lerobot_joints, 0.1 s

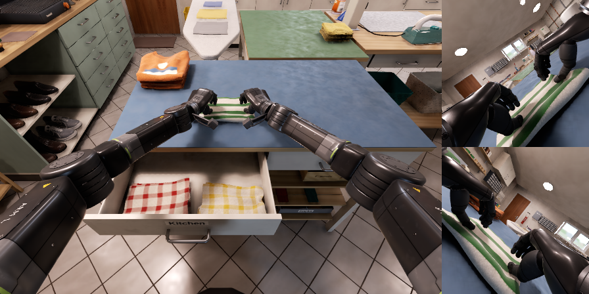R joints 66 19 -74 48 11 -6 57, 759 -94 885, 57 24 -79, 73 30 62, 17, tips 15 32 124, 21 65 125, 4 64 125, -12 65 122, -27 67 109. L joints 67 12 -76 46 -1 -10 70, 756 34 885, 57 -24 -79, -73 31 -61, 17, tips 15 -32 123, 21 -64 125, 4 -64 125, -13 -65 122, -28 -67 110. Torso joints 298. Base. Head 0 46. Camera 93 -1 1387, 67 0 -74, 0 -100 0
{"right_j1.pos": 65.8, "right_j2.pos": 18.6, "right_j3.pos": -73.8, "right_j4.pos": 48.0, "right_j5.pos": 10.5, "right_j6.pos": -6.4, "right_j7.pos": 57.3, "right_grip.pos": 18, "right_thumb_x.pos": 14.7, "right_thumb_y.pos": 32.3, "right_thumb_z.pos": 123.7, "right_index_x.pos": 20.8, "right_index_y.pos": 64.5, "right_index_z.pos": 125.2, "right_middle_x.pos": 4.0, "right_middle_y.pos": 64.0, "right_middle_z.pos": 125.0, "right_ring_x.pos": -12.3, "right_ring_y.pos": 64.9, "right_ring_z.pos": 121.9, "right_little_x.pos": -27.1, "right_little_y.pos": 67.3, "right_little_z.pos": 109.2, "left_j1.pos": 66.8, "left_j2.pos": 12.0, "left_j3.pos": -75.7, "left_j4.pos": 45.7, "left_j5.pos": -1.5, "left_j6.pos": -10.4, "left_j7.pos": 69.7, "left_grip.pos": 18, "left_thumb_x.pos": 14.7, "left_thumb_y.pos": -32.2, "left_thumb_z.pos": 123.4, "left_index_x.pos": 21.1, "left_index_y.pos": -64.5, "left_index_z.pos": 124.8, "left_middle_x.pos": 4.1, "left_middle_y.pos": -64.4, "left_middle_z.pos": 125.1, "left_ring_x.pos": -12.5, "left_ring_y.pos": -64.9, "left_ring_z.pos": 121.7, "left_little_x.pos": -28.0, "left_little_y.pos": -67.4, "left_little_z.pos": 109.5, "t1.pos": 297.7, "forward.pos": 0.0, "left.pos": 0.0, "turn_left.pos": 0.0, "pan.pos": -0.1, "tilt.pos": 45.8}

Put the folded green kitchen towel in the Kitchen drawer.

{"right_j1.pos": 63.8, "right_j2.pos": 20.5, "right_j3.pos": -71.5, "right_j4.pos": 52.9, "right_j5.pos": 9.0, "right_j6.pos": -8.9, "right_j7.pos": 56.9, "right_grip.pos": 25, "right_thumb_x.pos": 14.8, "right_thumb_y.pos": 26.1, "right_thumb_z.pos": 124.6, "right_index_x.pos": 20.8, "right_index_y.pos": 64.7, "right_index_z.pos": 125.2, "right_middle_x.pos": 3.9, "right_middle_y.pos": 63.9, "right_middle_z.pos": 125.0, "right_ring_x.pos": -12.3, "right_ring_y.pos": 65.8, "right_ring_z.pos": 122.0, "right_little_x.pos": -27.2, "right_little_y.pos": 67.9, "right_little_z.pos": 109.1, "left_j1.pos": 66.0, "left_j2.pos": 14.4, "left_j3.pos": -76.6, "left_j4.pos": 50.9, "left_j5.pos": -4.1, "left_j6.pos": -13.2, "left_j7.pos": 73.0, "left_grip.pos": 26, "left_thumb_x.pos": 14.7, "left_thumb_y.pos": -24.2, "left_thumb_z.pos": 125.4, "left_index_x.pos": 21.1, "left_index_y.pos": -64.5, "left_index_z.pos": 125.5, "left_middle_x.pos": 4.1, "left_middle_y.pos": -64.3, "left_middle_z.pos": 125.1, "left_ring_x.pos": -12.5, "left_ring_y.pos": -65.2, "left_ring_z.pos": 121.7, "left_little_x.pos": -28.0, "left_little_y.pos": -67.2, "left_little_z.pos": 109.5, "t1.pos": 297.6, "forward.pos": 0.0, "left.pos": -0.2, "turn_left.pos": 0.0, "pan.pos": -0.1, "tilt.pos": 45.8}
